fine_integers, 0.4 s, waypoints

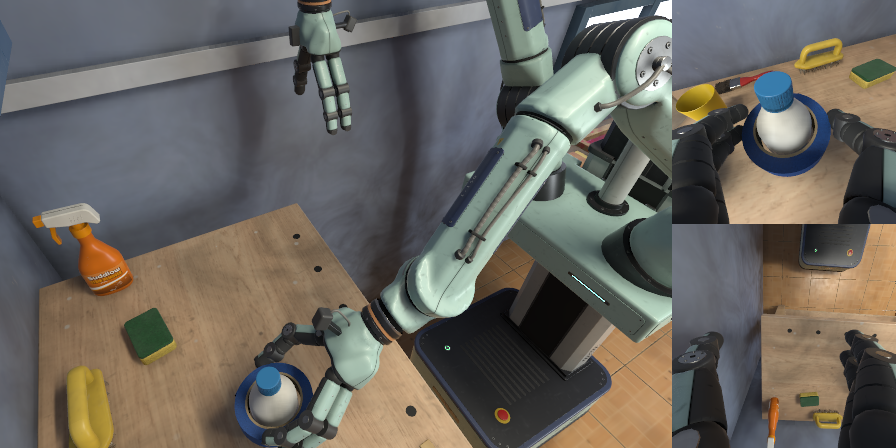R 550 -359 1202, 0 0 -100, 0 100 0, 152, tips 0 -92 177, 15 90 178, -15 90 178. L 841 77 1008, 84 -10 -53, -17 -98 -10, 103, tips 0 66 176, 15 -56 178, -15 -63 178. Camera 879 337 1581, -34 -64 -68, -88 47 0
55027,-35866,120150,-13,31412,-3,15230,0,-9176,17671,1517,9013,17823,-1517,9013,17823,84080,7657,100835,27300,-3097,15234,10304,0,6635,17619,1517,-5577,17808,-1517,-6262,17765

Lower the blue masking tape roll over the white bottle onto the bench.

55079,-35874,120153,-13,31416,2,15230,0,-9174,17672,1517,9011,17824,-1517,9011,17824,84048,7720,94063,27298,-3097,15249,8795,0,6236,17713,1517,-5614,17809,-1517,-5622,17842
